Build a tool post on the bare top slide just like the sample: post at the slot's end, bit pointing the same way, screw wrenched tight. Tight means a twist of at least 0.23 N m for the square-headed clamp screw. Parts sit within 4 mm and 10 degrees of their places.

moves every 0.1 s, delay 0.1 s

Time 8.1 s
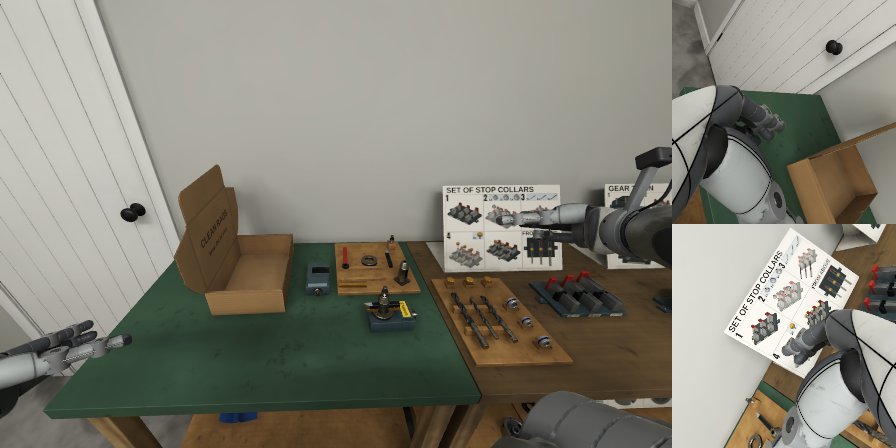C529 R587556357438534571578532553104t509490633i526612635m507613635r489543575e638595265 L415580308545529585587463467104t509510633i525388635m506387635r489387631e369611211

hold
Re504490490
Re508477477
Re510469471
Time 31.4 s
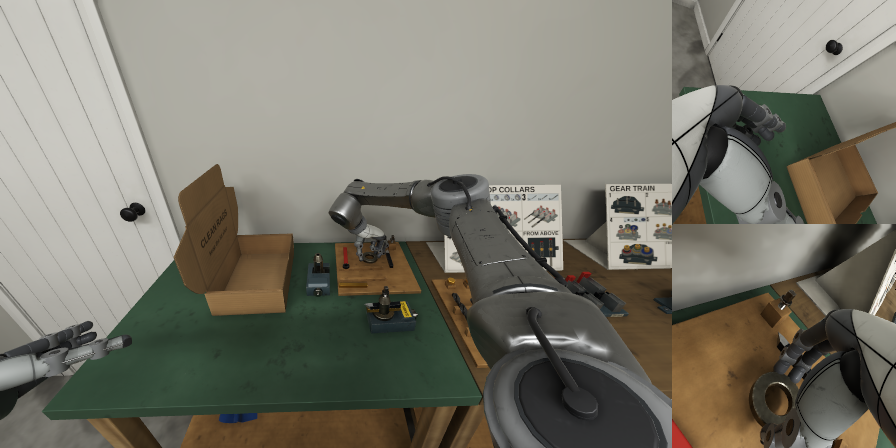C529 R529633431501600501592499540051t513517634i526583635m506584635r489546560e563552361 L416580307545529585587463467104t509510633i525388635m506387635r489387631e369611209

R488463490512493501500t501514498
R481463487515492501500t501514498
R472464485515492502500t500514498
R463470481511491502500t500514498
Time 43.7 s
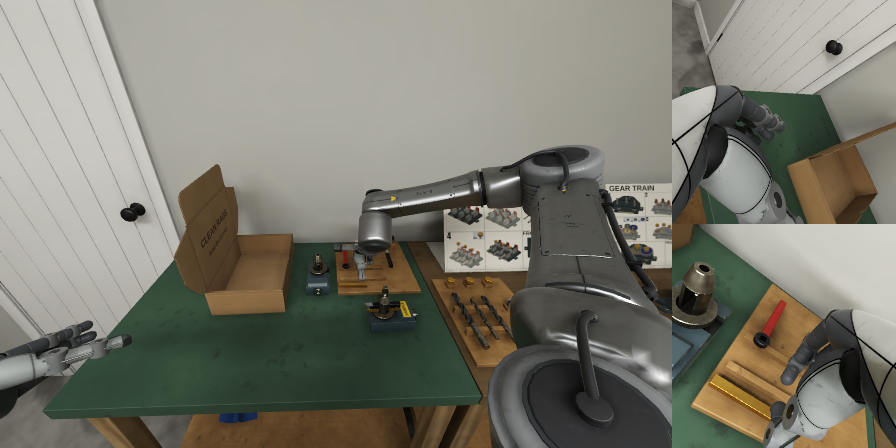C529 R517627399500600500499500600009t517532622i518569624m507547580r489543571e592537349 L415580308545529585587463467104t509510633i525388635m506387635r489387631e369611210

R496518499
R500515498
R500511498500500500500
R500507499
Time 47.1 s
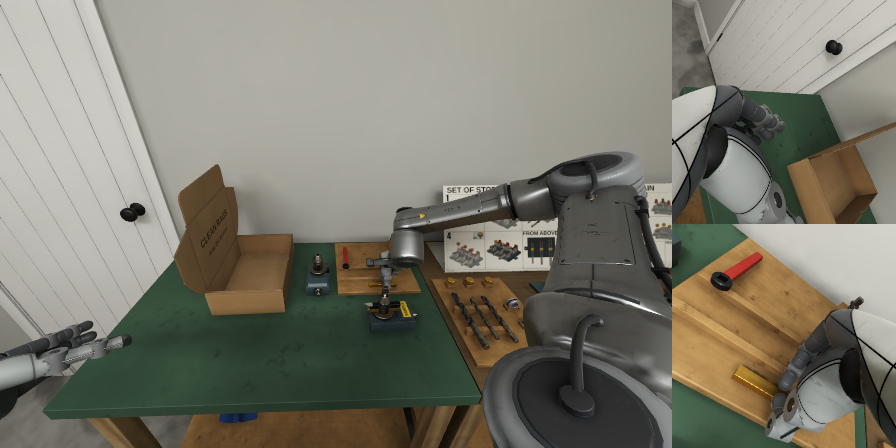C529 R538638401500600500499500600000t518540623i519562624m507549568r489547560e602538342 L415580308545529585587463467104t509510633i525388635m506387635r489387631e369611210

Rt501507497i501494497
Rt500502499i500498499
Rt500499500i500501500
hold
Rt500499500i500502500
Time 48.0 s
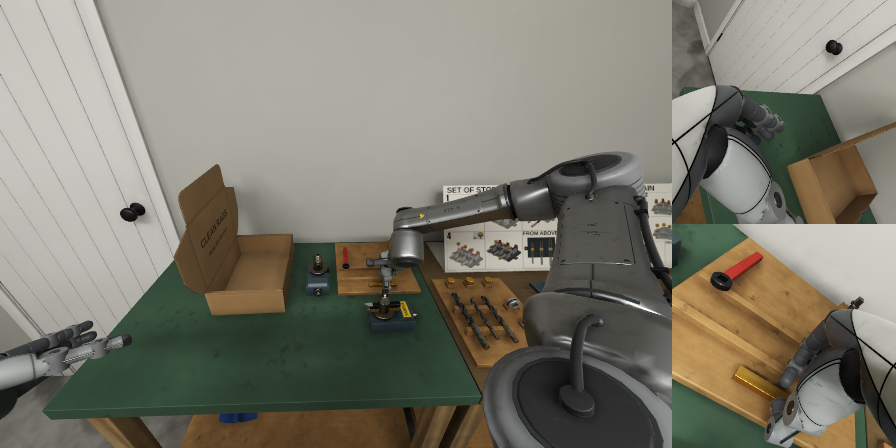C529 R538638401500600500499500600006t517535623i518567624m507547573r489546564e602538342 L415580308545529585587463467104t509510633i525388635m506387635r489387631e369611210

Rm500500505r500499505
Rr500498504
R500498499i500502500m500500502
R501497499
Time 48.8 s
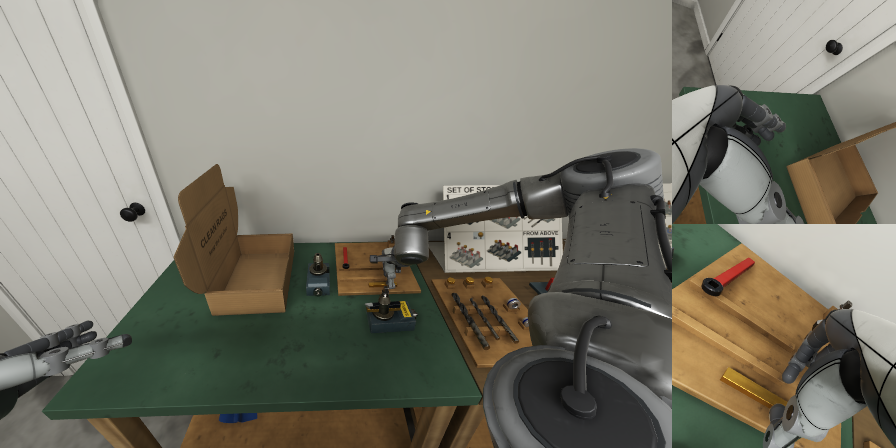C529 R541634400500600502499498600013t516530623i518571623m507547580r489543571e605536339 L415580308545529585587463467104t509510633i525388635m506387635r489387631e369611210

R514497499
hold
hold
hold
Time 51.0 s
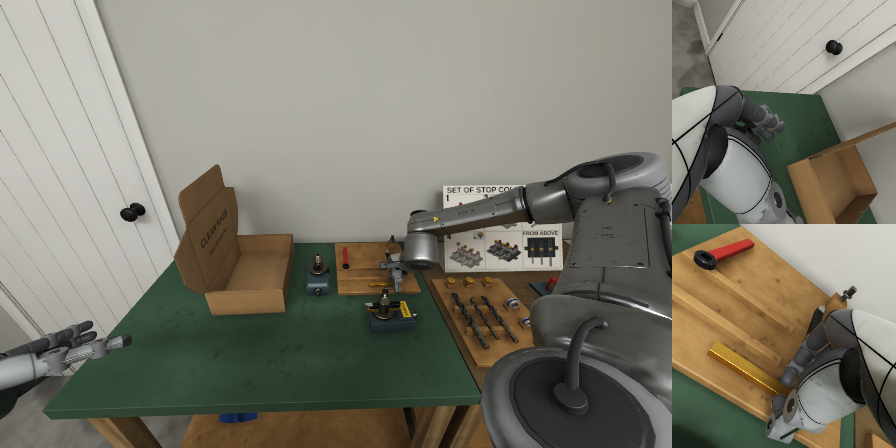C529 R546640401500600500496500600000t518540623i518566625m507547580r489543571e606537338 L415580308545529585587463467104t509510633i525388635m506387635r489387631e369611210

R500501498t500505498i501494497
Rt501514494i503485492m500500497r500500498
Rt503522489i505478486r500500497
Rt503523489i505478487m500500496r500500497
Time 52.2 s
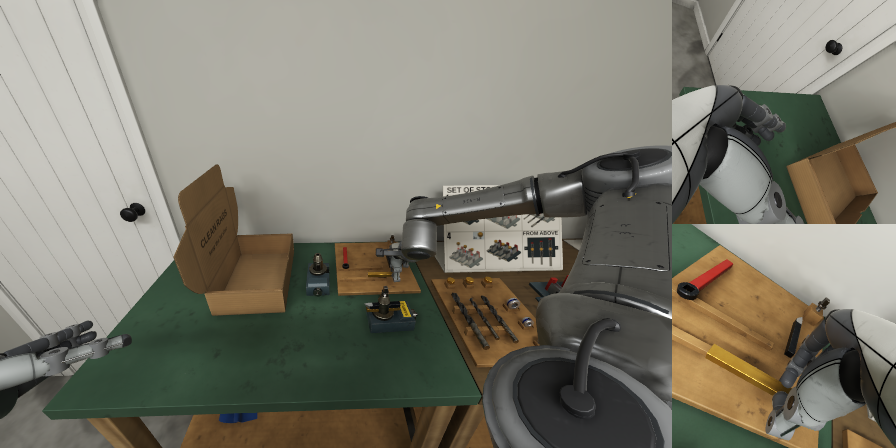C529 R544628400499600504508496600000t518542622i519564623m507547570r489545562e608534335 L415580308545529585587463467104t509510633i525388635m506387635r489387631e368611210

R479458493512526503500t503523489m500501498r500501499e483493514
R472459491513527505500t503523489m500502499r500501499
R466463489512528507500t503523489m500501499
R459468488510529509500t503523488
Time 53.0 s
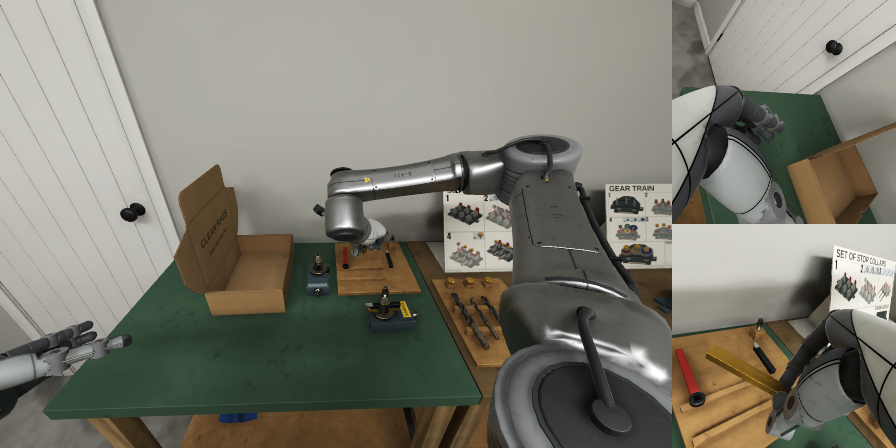C529 R515602393492595530579487560000t518542622i519564623m507549568r489546560e584533352 L415580308545529585587463467104t509510633i525388635m506387635r489387631e369611210

R448508489488529508500t503523488e430500520
R451517490486529505500t503523488e430498514
R456523491486528502500t503523488e432501509
R463529493486527500500t503523489e435508506
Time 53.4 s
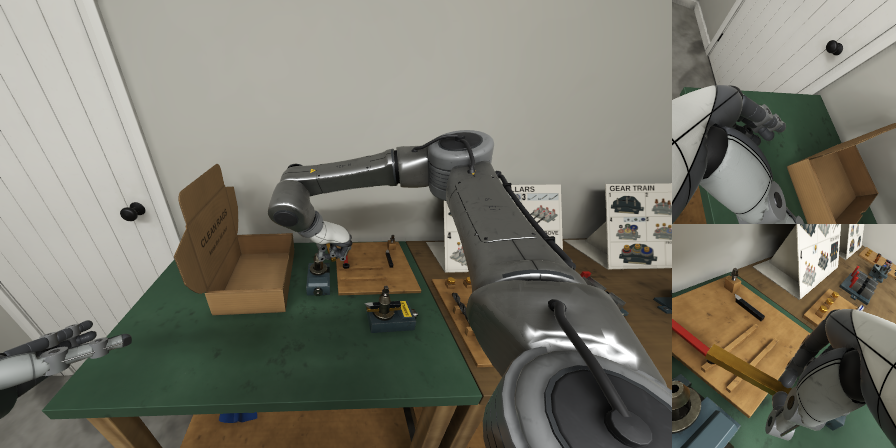C529 R495607388494598516597502523000t518542622i519564623m507549568r489546560e556533360 L416580308545529585587463467104t509510633i525388635m506387635r489387631e369611210

R471532495488525499500t503523488e445516503
R481532497491521499500t503523488
R489531498494517499500t503523488
R495528499497511500500t503523488
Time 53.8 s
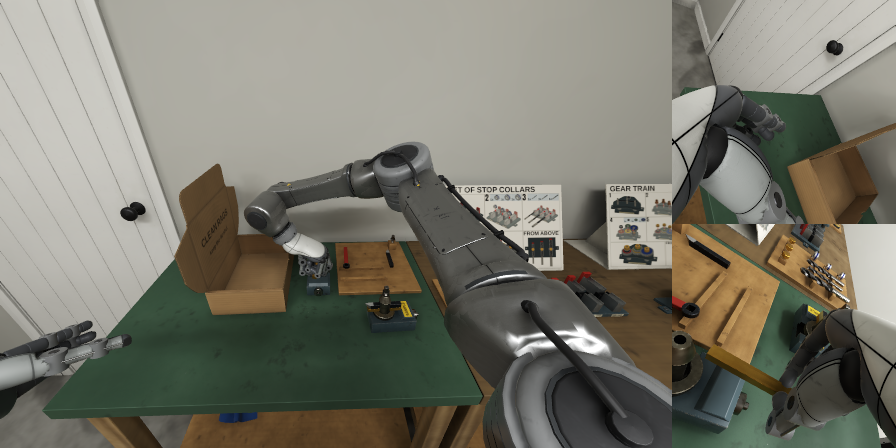C529 R484620386500600502599500488000t518542622i519564623m507549568r489546560e534538362 L416580307545529585587463467104t509510633i525388635m506387635r489387631e369611210

R498524498499505500500t503523488
R500514498t503523488
Rt503523488
Rt503523488
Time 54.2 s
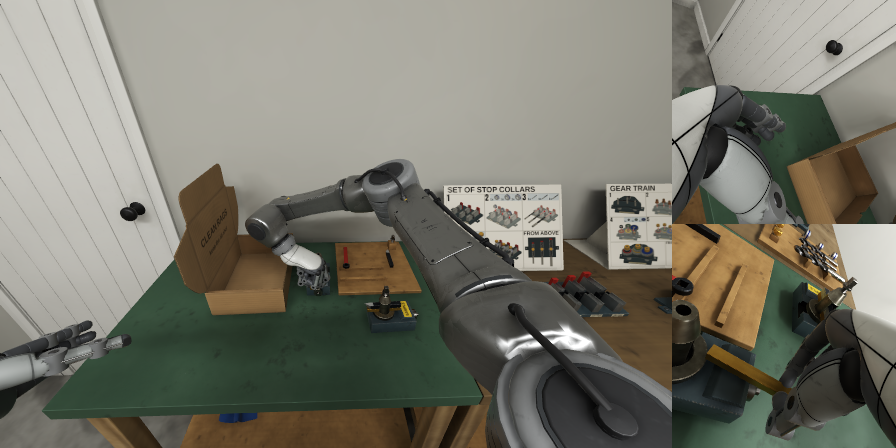C529 R483629385500600500598500480000t518542622i519564623m507549568r489546560e529546362 L416580307545529585587463467104t509510633i525388635m506387635r489387631e369611210

Rt503523488
R501499500501500500500t503523488
R501501502503502500500t503523488
R501503504505503500500t503523488
R500503505504503500500t503523488
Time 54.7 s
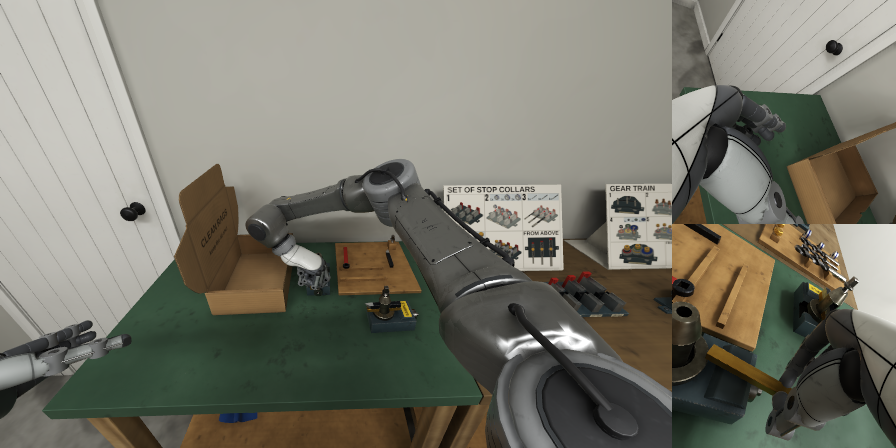C529 R483629386500600501598500479000t518542622i519564623m507549568r489546560e529547362 L416580307545529585587463467104t509510633i525388635m506387635r489387631e369611210

R499501506t503523488
R497499505501500500500t503523488
R497499503t503523488
R496498501t503523488
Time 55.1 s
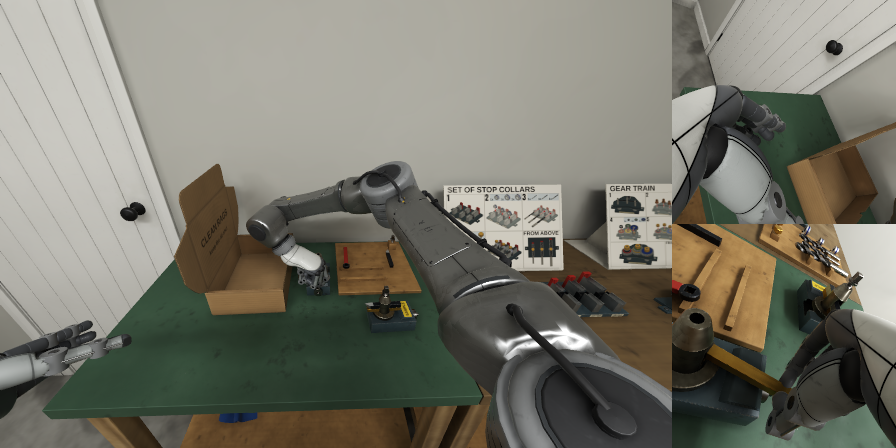C529 R482630389500600505597501477000t518542622i519564623m507549568r489546560e528547362 L416580307545529585587463467104t509510633i525388635m506387635r489387631e369611210

R497498501t503523488
R499499501501497500500t503523488i505478488
R503499501501495500500t503523488
R505499501500493500500t503523488
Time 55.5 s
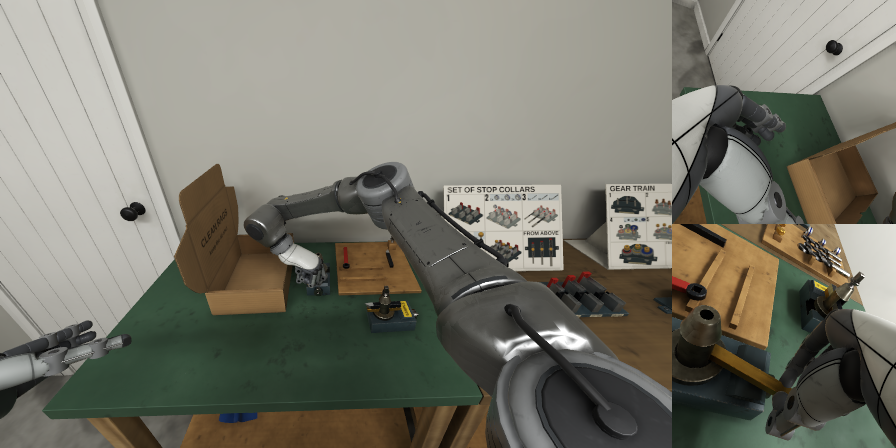C529 R481630390500600505598501479000t518542622i519564623m507549568r489546560e526548362 L416580307545529585587463467104t509510633i525388635m506387635r489387631e369611210

R506499501500493500500t503523488
R508499502500492500500t503523488
R509498503500490500500t503523488
R508498504500490500500t503523488
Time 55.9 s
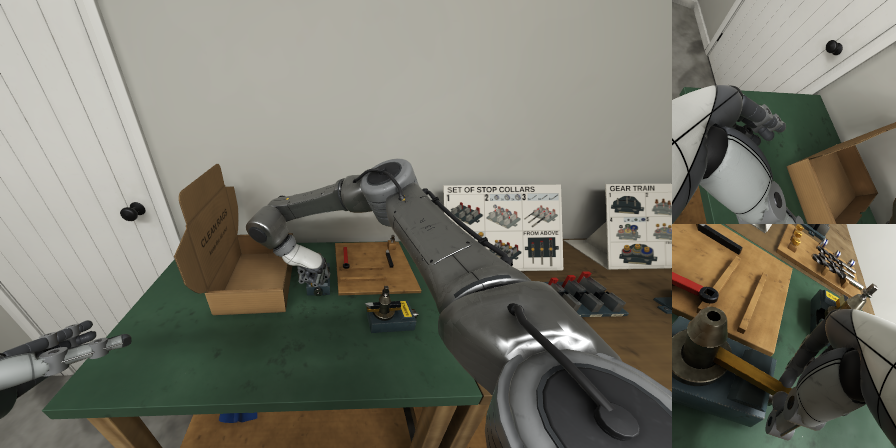C529 R483630391500600505599501489000t518542622i519564623m507549568r489546560e529546362 L416580307545529585587463467104t509510633i525388635m506387635r489387631e369611210

R506498504500493500500t503523488
R504499502500496500500t503523488
Rt503523488
Rt503523488
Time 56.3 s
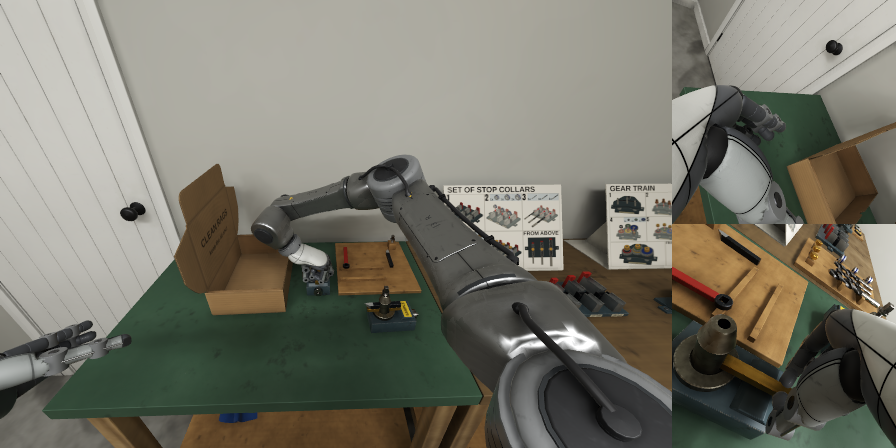C529 R485630393499600505600501500000t518542622i519564623m507549568r489546560e531544362 L416580307545529585587463467104t509510633i525388635m506387635r489387631e369611210

Rt503523488
R500498500501500500500t503523488
R500498504502500500500t503523488
R500498508503500501500t503523488
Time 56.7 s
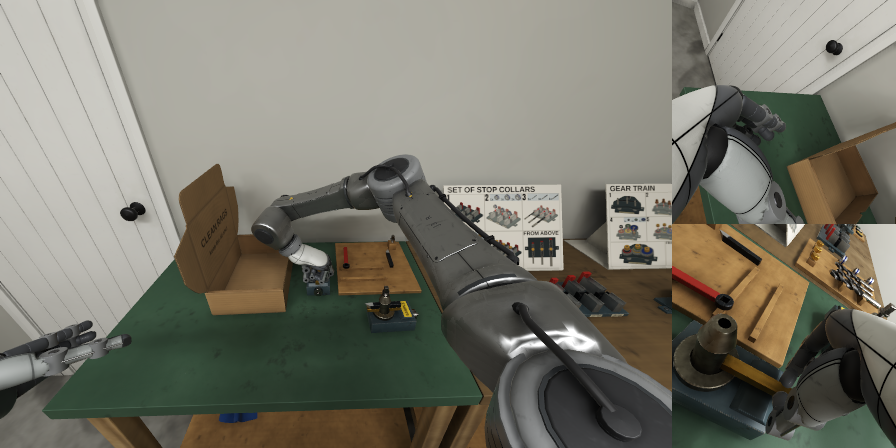C529 R485630393499600505600501500000t518542622i519564623m507549568r489546560e531544362 L416580307545529585587463467104t509510633i525388635m506387635r489387631e369611210

R500499512503500501500t503523488
R501499514t503523488 L501499499
R501499515t503523488
R500499515t503523488
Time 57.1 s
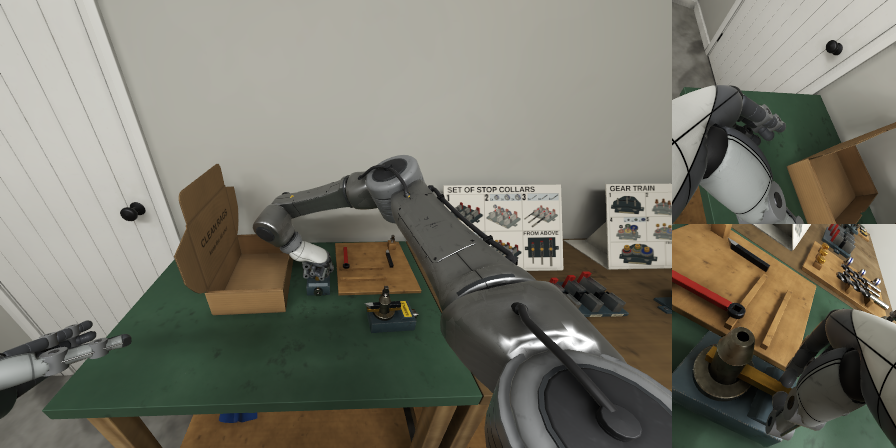C529 R485630398498600508600502500000t518542622i519564623m507549568r489546560e531545362 L416580307545529585587463467104t509510633i525388635m506387635r489387631e369611210

R500500511t503523488
R501501507t503523488
Rt503523488
Rt503524488
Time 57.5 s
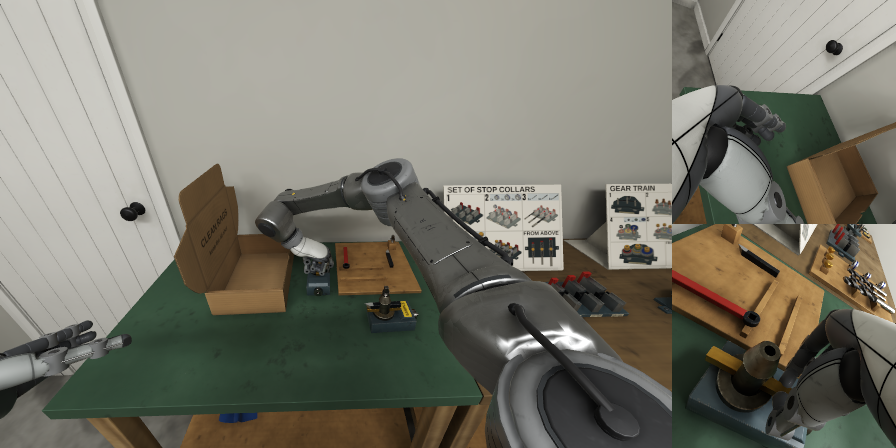C529 R485631403498600508600502500000t518542622i519564623m507549568r489546560e529546362 L416580307545529585587463467104t509510633i525388635m506387635r489387631e369611210

R500499499t503524488
Rt503524488
Rt502518492i503483492
Rt500506498i501494498
Rt500499500i500501500
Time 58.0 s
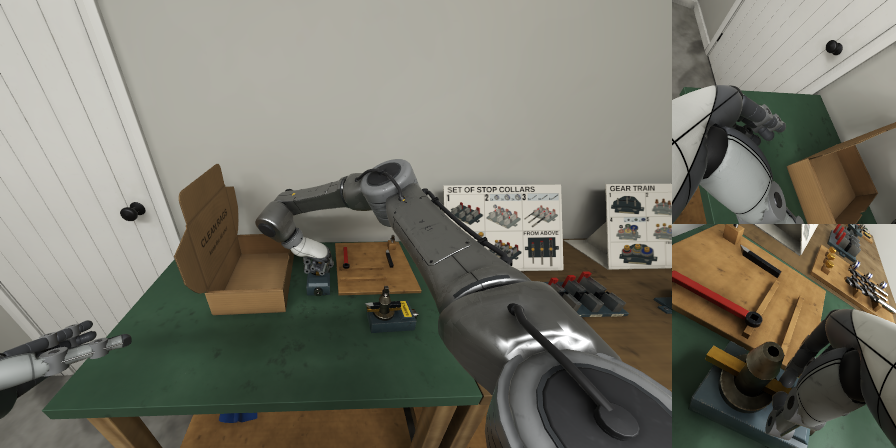C529 R485631404498600508600502500000t518542622i519564624m507549568r489546560e528546362 L416580307545529585587463467104t509510633i525388635m506387635r489387631e369611210

hold
Rt500499499
Ri500500499
Rt500497500i500502500
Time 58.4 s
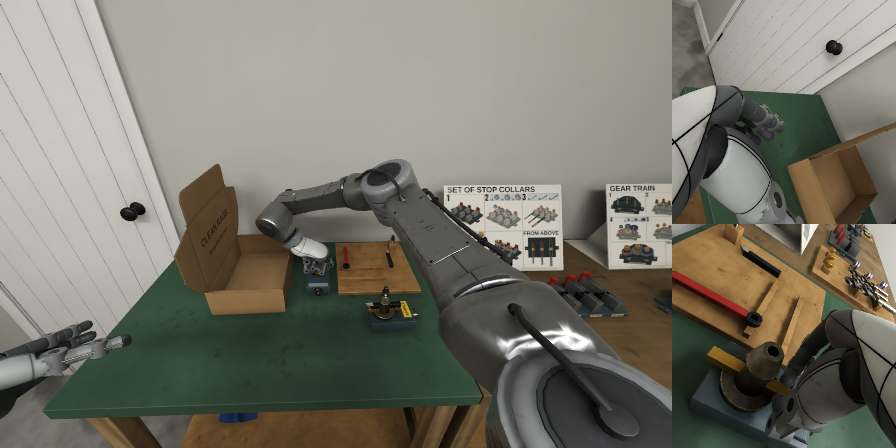C529 R485631404498600508600502500001t518540622i518566624m507549568r489546560e528546362 L416580307545529585587463467104t509510633i525388635m506387635r489387631e369611210

Rt498491500i499507499m500499504r500499503
Rm500498507r500499506
Ri499503500m500498508r500499506
Ri500499500m500500507r500499506
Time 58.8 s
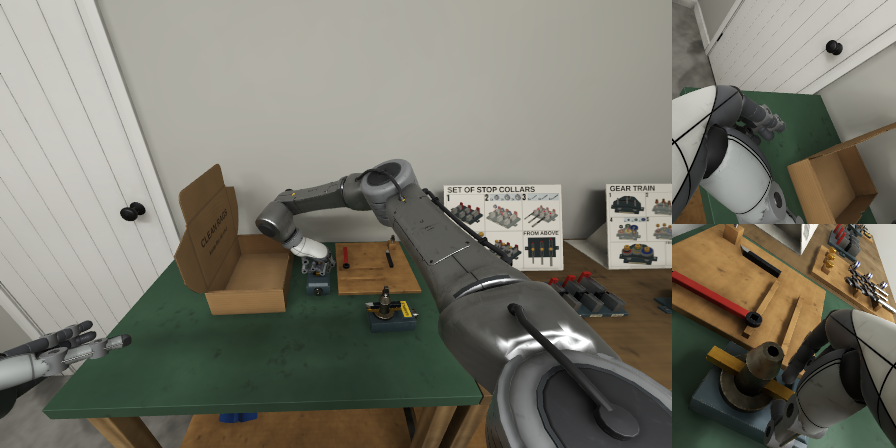C529 R485631404498600508600502500011t517533622i518572623m507547571r489545563e528546362 L416580307545529585587463467104t509510633i525388635m506387635r489387631e369611210

Rm500500505r500499505
R501498498i500499500r500499504
R501495492m499500502
R501489487
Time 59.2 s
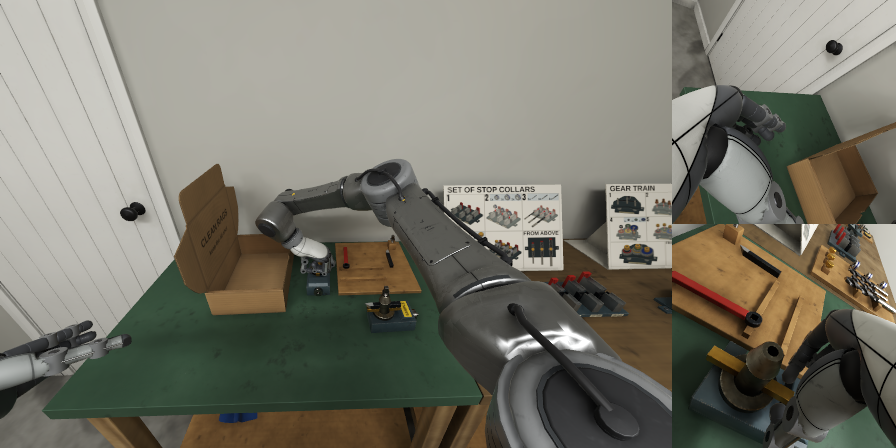C529 R485631403498600508600502500012t516531622i518571623m507547579r489544570e529546362 L416580307545529585587463467104t509510633i525388635m506387635r489387631e369611210

R503478488
R508469493501500500500
R524475503504500502500
R542484513508500503500
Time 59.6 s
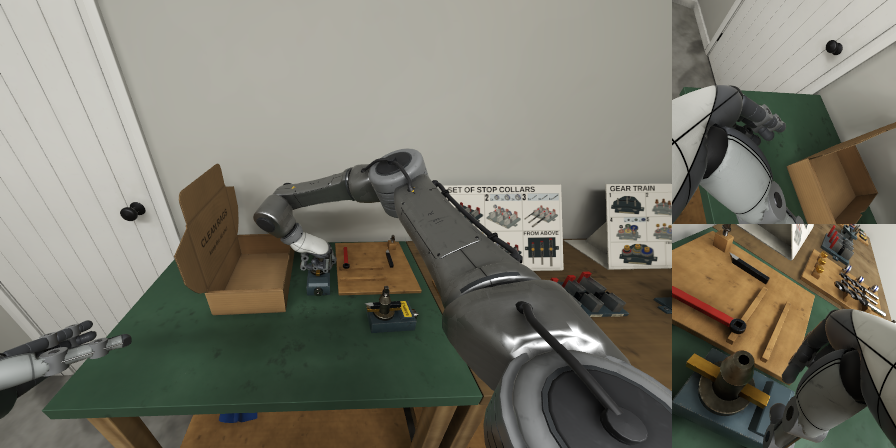C529 R486623400498600510600502500012t516531622i518571623m506547580r489544571e533540362 L416580307545529585587463467104t509510633i525388635m506387635r489387631e369611210

R553491518512500504500
R554491519514500503500e547484494
R553492520511500501500
R552492520507500498500
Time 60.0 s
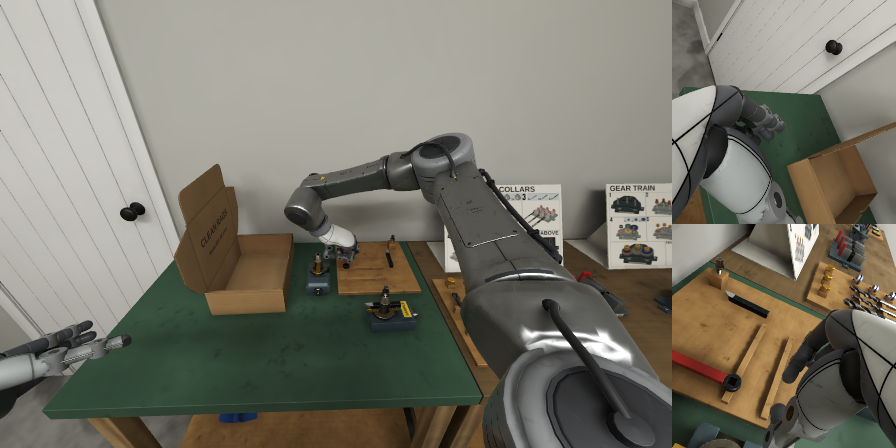C529 R505618407493597525600507502012t516530622i518571623m506547580r489544571e553533360 L416580307545529585587463467104t509510633i525388635m506387635r489387631e369611210

R552495521499500496500
R551495523492500496500
R549497523487500496500
R545499520484500497500
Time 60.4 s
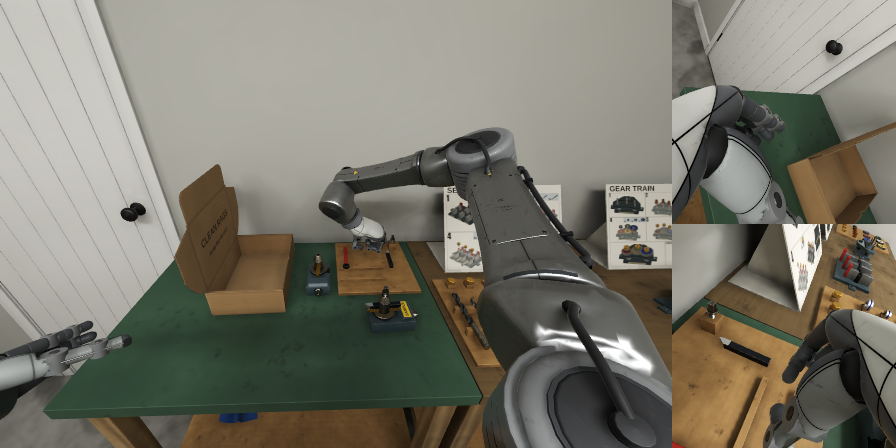C529 R527616417496597525600503502012t516530622i518571623m506547580r489544571e566532358 L416580308545529585587463467104t509510633i525388635m506387635r489387631e369611210

R541505518484500498500
R535511516487500499500
R523517510492499499500
R509518504
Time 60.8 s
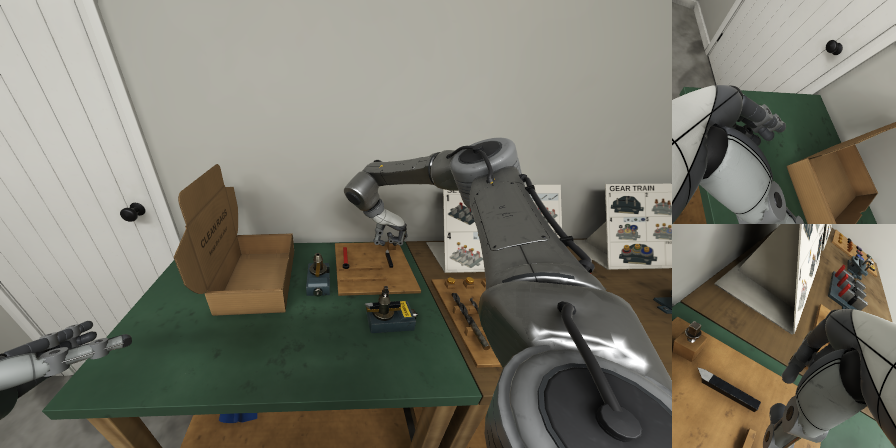C529 R545618425499600502600501501012t516530622i518571623m506547580r489544571e568537359 L416580308545529585587463467104t509510633i525388635m506387635r489387631e369611210

R501512500
hold
hold
R500498498
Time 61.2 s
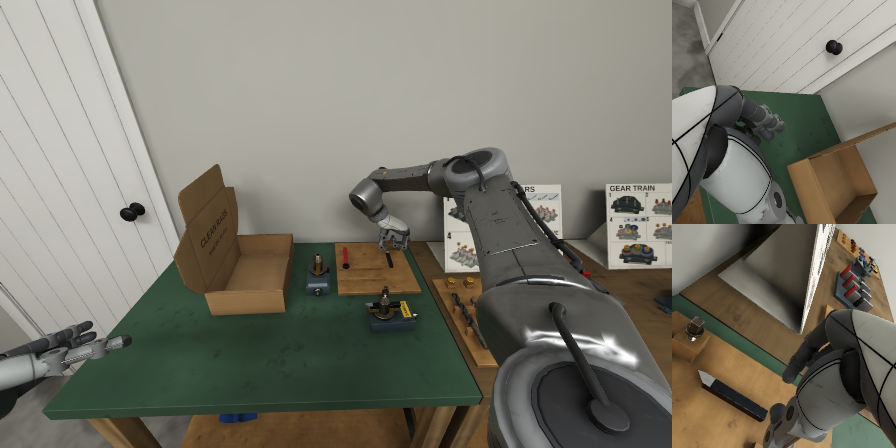C529 R548624426500600500600500502012t516530622i518571623m506547580r489544571e567540359 L416580307545529585587463467104t509510633i525388635m506387635r489387631e369611210

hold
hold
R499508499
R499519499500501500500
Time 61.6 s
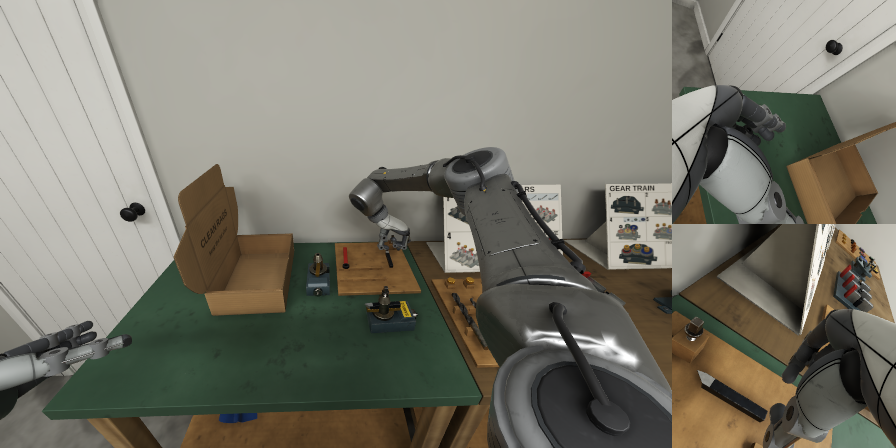C529 R548624426500600500600500502012t516530622i518571623m506547580r489544571e567540359 L416580308545529585587463467104t509510633i525388635m506387635r489387631e369611210

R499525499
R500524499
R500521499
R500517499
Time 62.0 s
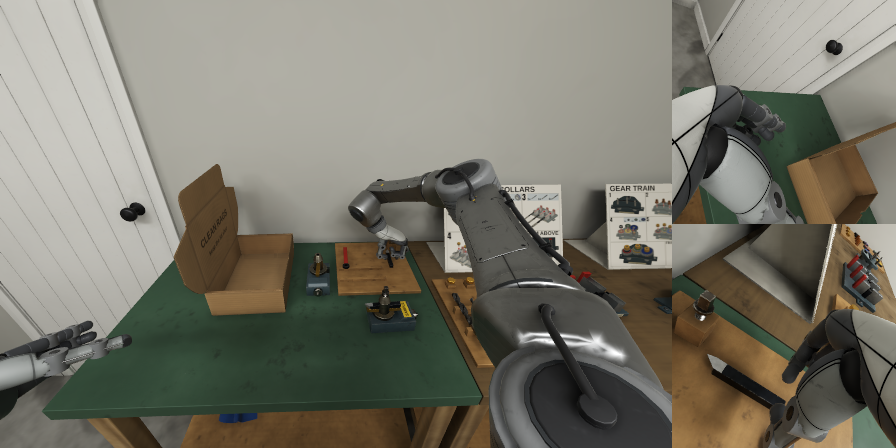C529 R547635427500600500600500502012t516530622i518571623m506547580r489544571e565546361 L416580307545529585587463467104t509510633i525388635m506387635r489387631e369611210

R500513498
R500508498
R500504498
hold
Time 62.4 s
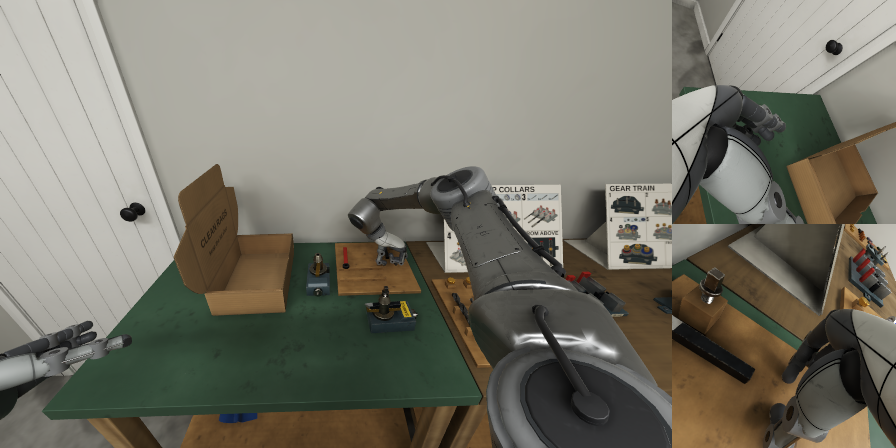C529 R547640427500600500600500501012t516530622i518571623m506547580r489544571e563550361 L416580307545529585587463467104t509510633i525388635m506387635r489387631e369611210

hold
R500489499
R500477499e499486499
R500470498
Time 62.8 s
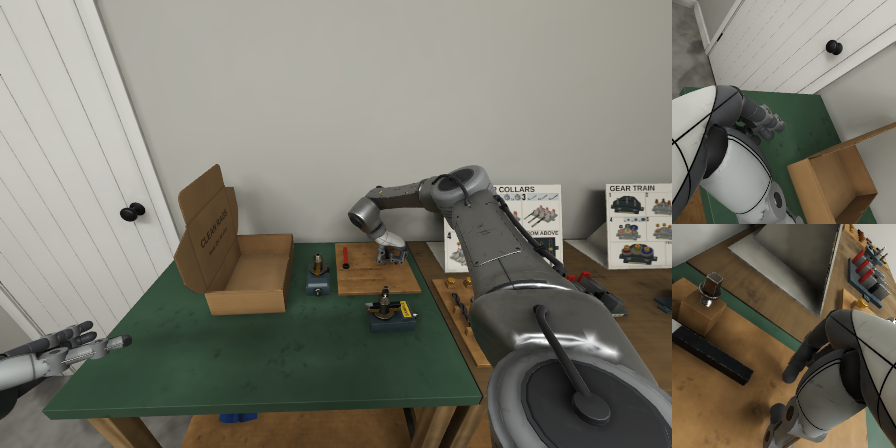C529 R547638427500600500600500502012t516530622i518571623m506547580r489544571e564549361 L416580307545529585587463467104t509510633i525388635m506387635r489387631e369611210

R500469498
R500473498
R499478499
R500487499
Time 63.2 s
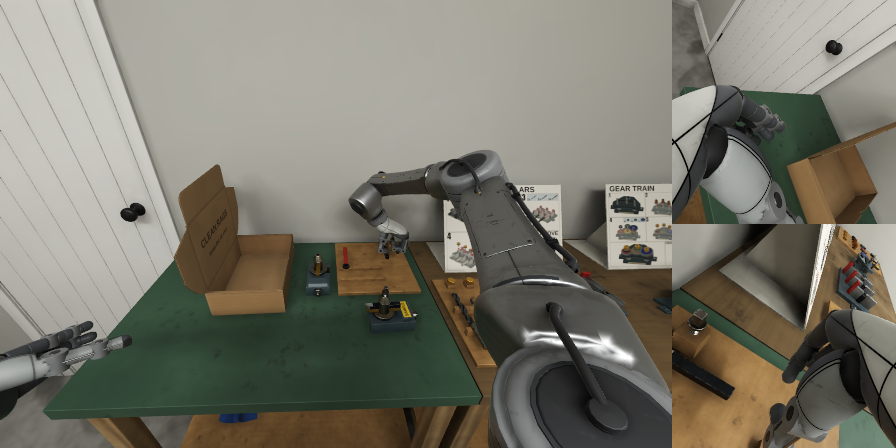C529 R547626427500600500600500502012t516530622i518571623m506547580r489544571e566542360 L416580308545529585587463467104t509510633i525388635m506387635r489387631e369611210

R500494499
hold
hold
R499489506503500500500
R498481515506500500500
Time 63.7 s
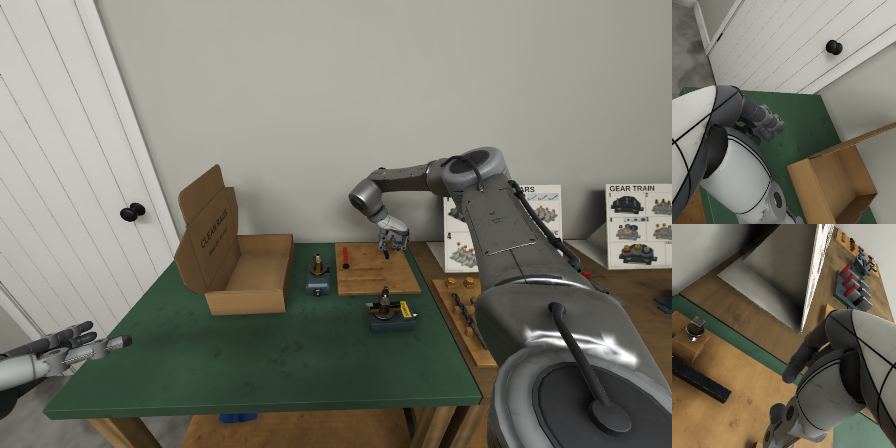C529 R547624427500600500600500502012t516530622i518571623m506547580r489544571e566540360 L416580308545529585587463467104t509510633i525388635m506387635r489387631e369611210

R497484525502500500500
R497495529496500500500
R497508520
R499516507499499499500
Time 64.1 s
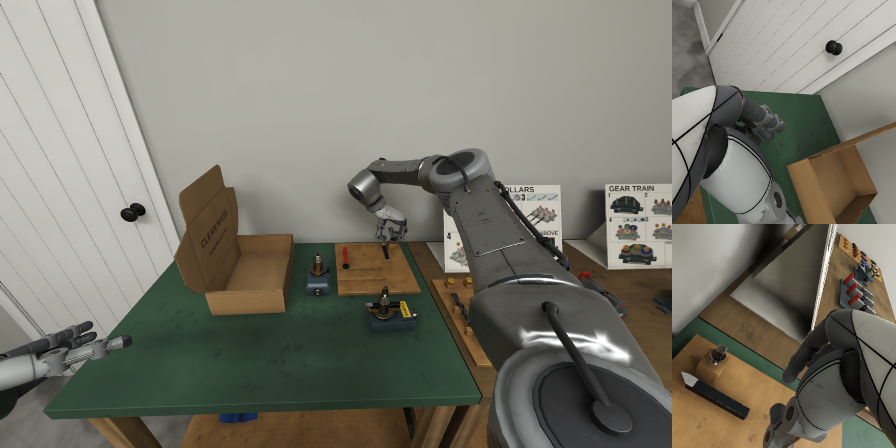C529 R546619437499600501600501501012t516530622i518571623m506547580r489544571e558543362 L415580308545529585587463467104t509510633i525388635m506387635r489387631e369611210

R501511499
R501502498501500500500
hold
hold
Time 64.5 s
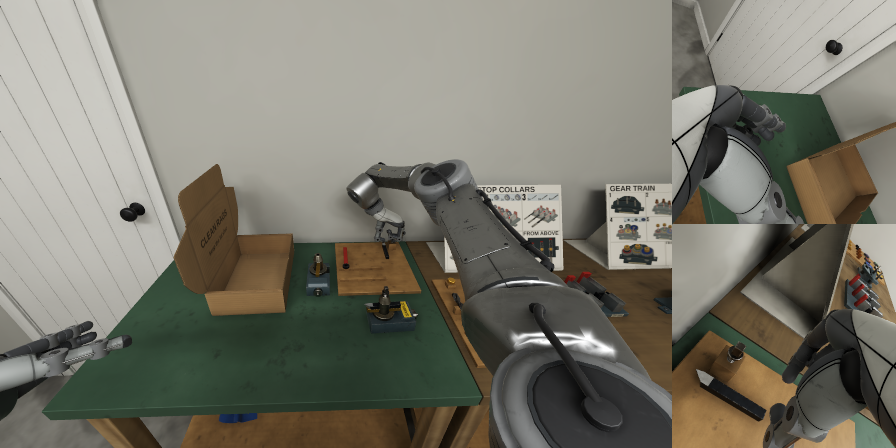C529 R546624439500600500600500502012t516530622i518571623m506547580r489544571e555547362 L416580307545529585587463467104t509510633i525388635m506387635r489387631e369611210

hold
R500499498
R500504498
R500513498
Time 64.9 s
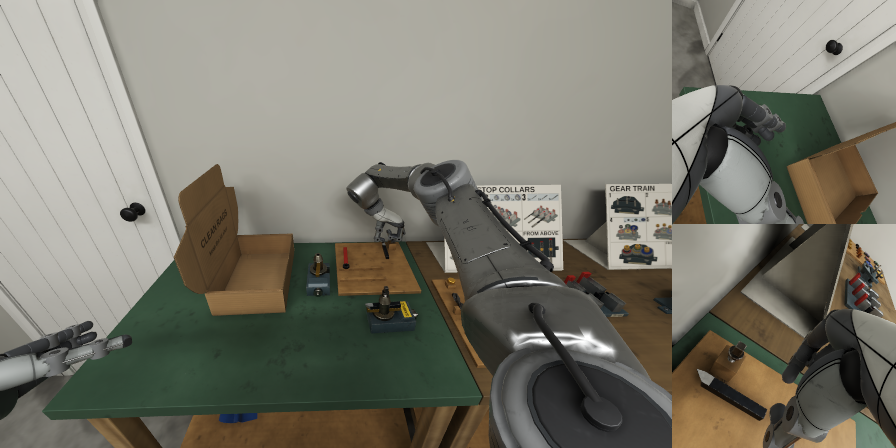C529 R546624439500600500600500502012t516530622i518571623m506547580r489544571e555547362 L416580307545529585587463467104t509510633i525388635m506387635r489387631e369611210

R499522499
R499525499
R499523499
R500519498
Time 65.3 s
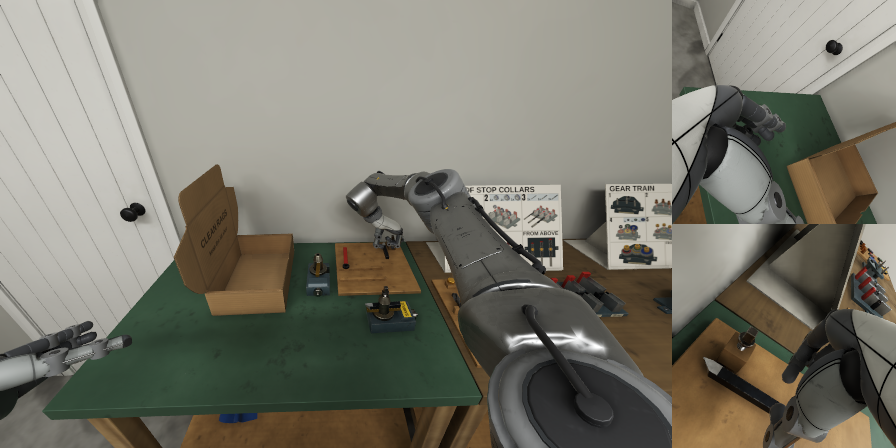C529 R546633439500600500600500502012t516530622i518571623m506547580r489544571e553553363 L416580307545529585587463467104t509510633i525388635m506387635r489387631e369611210

R500515498501499500500
R500510498
R500506498
hold
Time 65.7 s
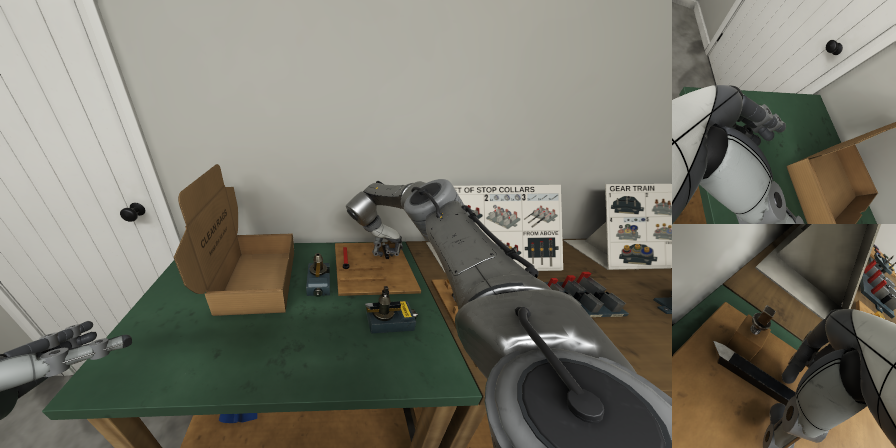C529 R546640439500600500600500503012t516530622i518571623m506547580r489544571e552557363 L416580307545529585587463467104t509510633i525388635m506387635r489387631e369611210

hold
hold
Rt500503500i500497500
Rt501504501i501496501
Rt501504500
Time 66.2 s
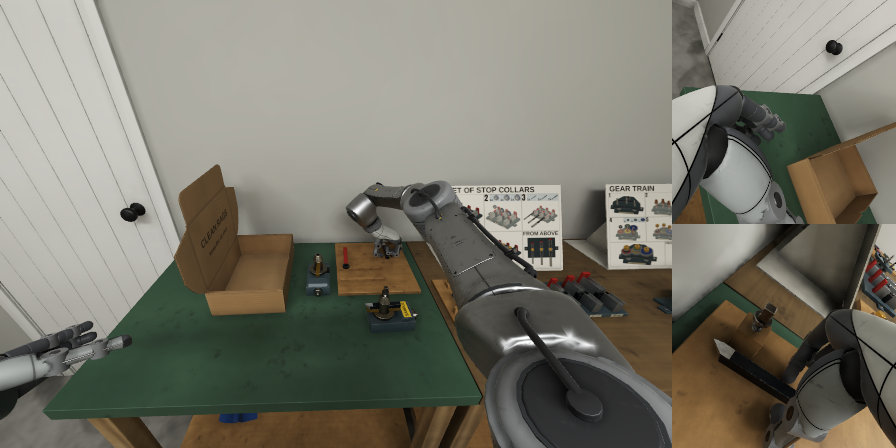C529 R546641439500600500600500502012t516531622i518571623m506547580r489544571e552558363 L416580308545529585587463467104t509510633i525388635m506387635r489387631e369611210

Rt501505500i501495500
R499501499t501505500i500494500
Rt501505500
Rt501505500i501495500
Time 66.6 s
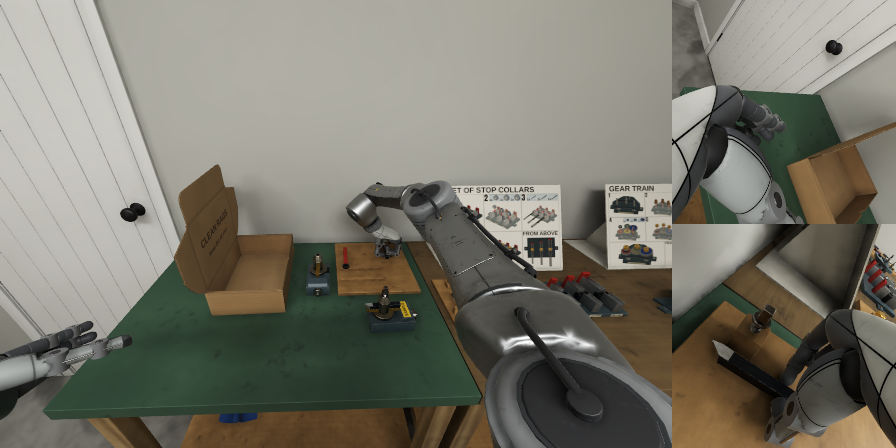C529 R546640439500600500600500502004t517537622i518568624m506547580r489544571e551558364 L416580308545529585587463467104t509510633i525388635m506387635r489387631e369611210

Rt500499500i501494500
hold
Rt500502500i500498499
Rt501511497i501490495m500500499r500500499
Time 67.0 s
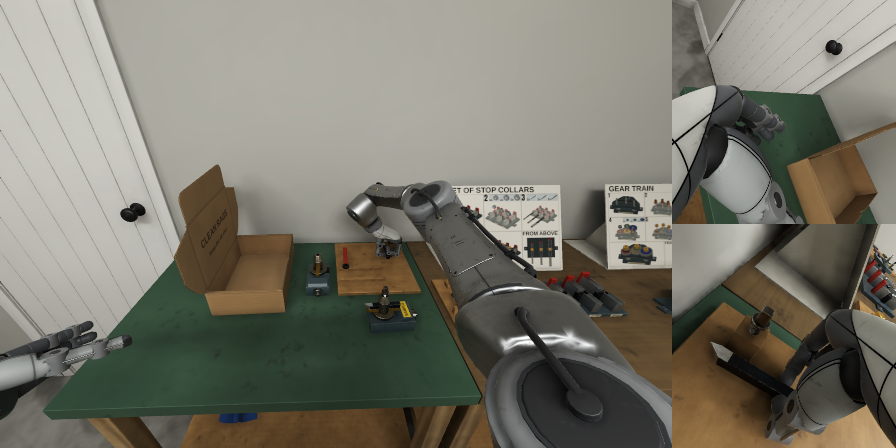C529 R546640439501600501600499502002t518538622i519566625m506547580r489544571e551558364 L415580308545529585587463467104t509510633i525388635m506387635r489387631e369611210

Rt502520492i503482490m501500497r500500497
Rt503523489i505477487m501500496
Rt502522489r500500497
R499497498t502522489m500500497r500500497
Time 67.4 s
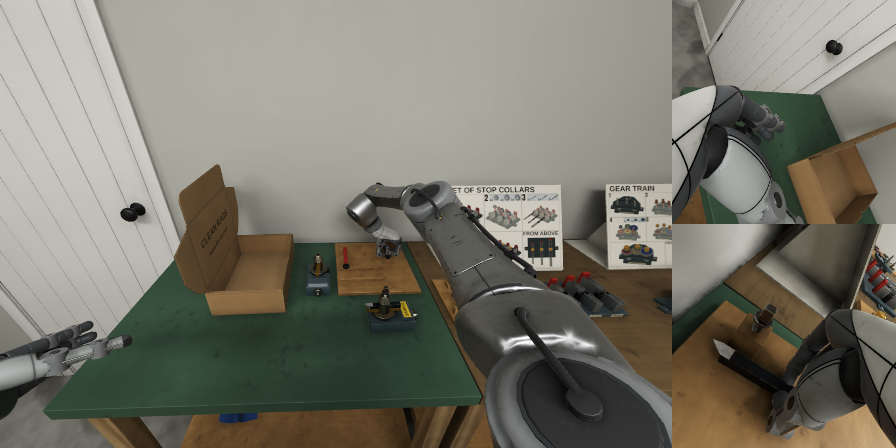C529 R546641439500600500600500502000t518543622i519565623m507547576r489544568e551558363 L416580308545529585587463467104t509510633i525388635m506387635r489387631e369611210

R499492498t502522489m500500497r500500497
R498483498t502522489m500500497r500501497
R498473497502500500500t502522489m500500497r500501497
R495464492505500500500t502522489m500500497r500501497
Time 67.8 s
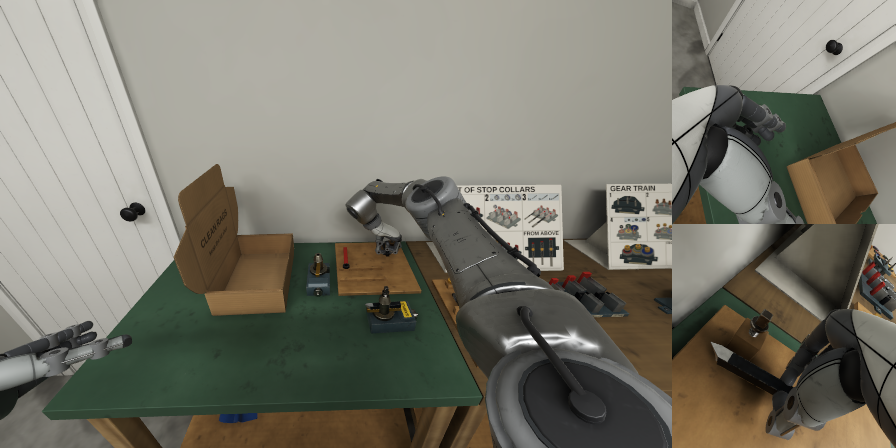C529 R546637439500600501600500503000t518542622i519564623m507547573r489545564e552555363 L416580307545529585587463467104t509510633i525388635m506387635r489387631e369611209

R488456485509500500500t502522489m500500497r500501497
R480454478513500501500t502522489m500501497
R472456471515500501500t502522489r500501498
R466463466515499502500t502522489m500501499
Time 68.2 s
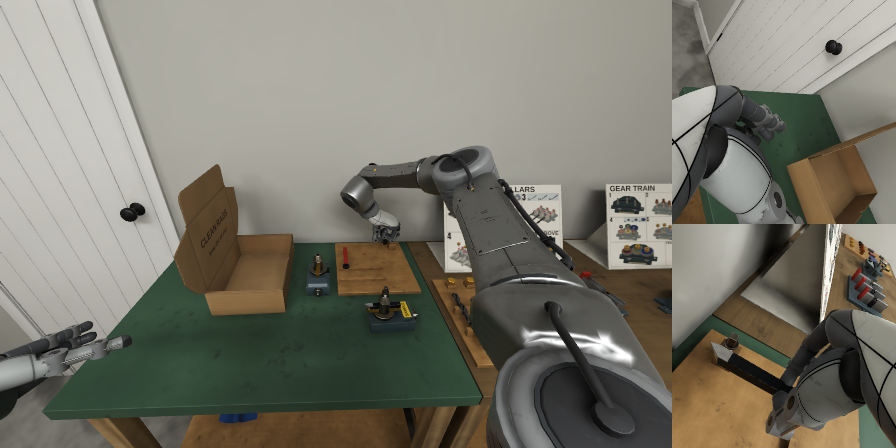C529 R539619433499599516600501503000t518542622i519564623m507547569r489546561e562540360 L416580307545529585587463467104t509510633i525388635m506387635r489387631e369611210

R462470464514499503500t502522489m500501499
R460478462510499503500t502522489e495481496
R458484461505500503500t502522489
R456490461500500503500t502522489
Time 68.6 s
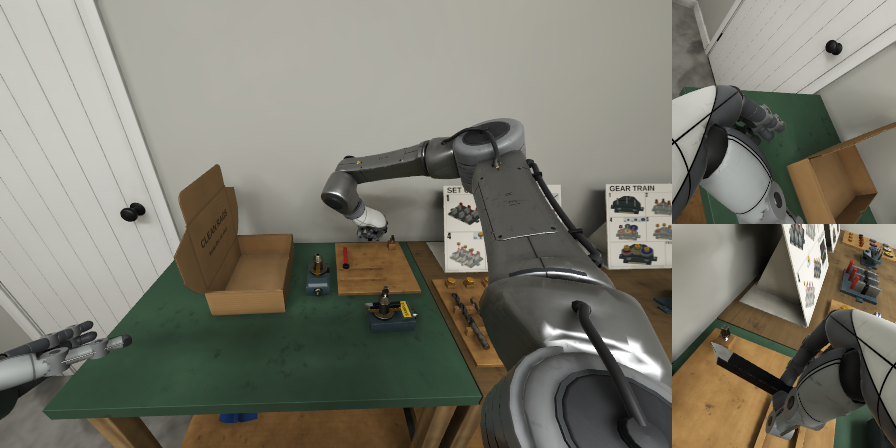C529 R524608419495594534600504505000t518542622i519564623m507549568r489546560e566528357 L416580308545529585587463467104t509510633i525388635m506387635r489387631e369611210

R456495462495499502500t502523489
R455500462490499500500t502523489
R455505463486499499500t502523489
R456512464484499498500t502522489
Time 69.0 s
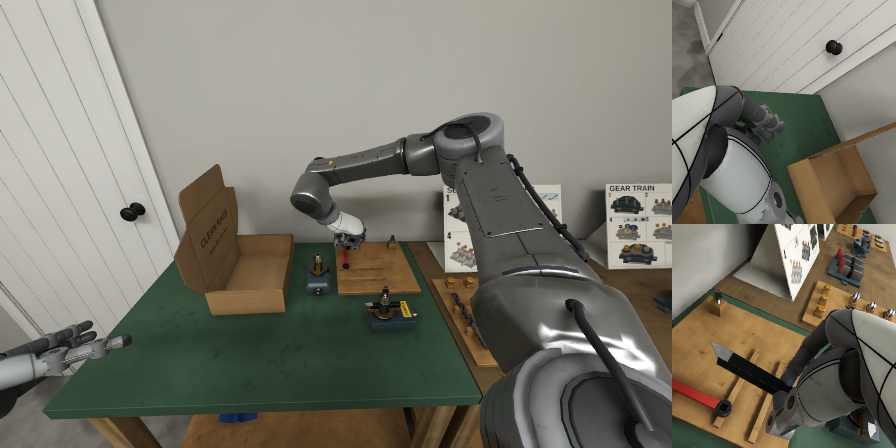C529 R505606403493596526600506506000t518542622i519564623m507549568r489546560e558526358 L416580308545529585587463467104t509510633i525388635m506387635r489387631e369611210

R458519465484499496500t502522489e453517508
R462526469485499496500t502522489e453519506
R470533475488499496500t502522489
R480533483493500498500t502522489
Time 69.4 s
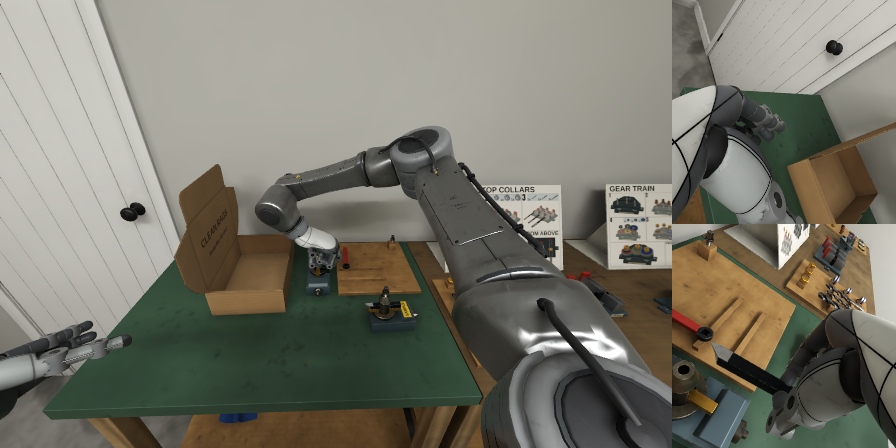C529 R489616388498600505600501506000t518542622i519564623m507549567r489546560e541532361 L416580308545529585587463467104t509510633i525388635m506387635r489387631e369611210

R491529491497500499500t502522489
R498519497t502523489
R501508498t502523489
R501500499500500501500t502522489
